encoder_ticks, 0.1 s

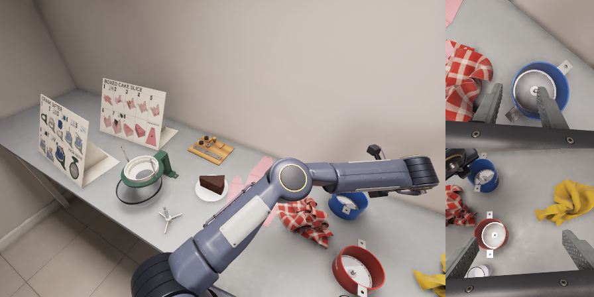R joints 82 39 125 104 119 -86 27, 424 -288 356, 49 9 -87, 18 -98 -1, 110. L joints -23 80 47 36 90 -92 93, 648 -68 162, 36 34 -87, 68 -74 0, 44. Torso joints 582. Base. Head 35 42. Camera 42 46 723, 61 43 -67, 57 -82 0
2987,2489,3469,3226,3402,1071,2351,110,1788,2956,2579,2459,3067,1000,3103,44,582,0,0,2048,2447,2525

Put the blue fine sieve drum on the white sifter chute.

2986,2489,3468,3226,3403,1071,2351,110,1808,2961,2575,2487,3063,1017,3120,27,582,0,0,2048,2447,2525
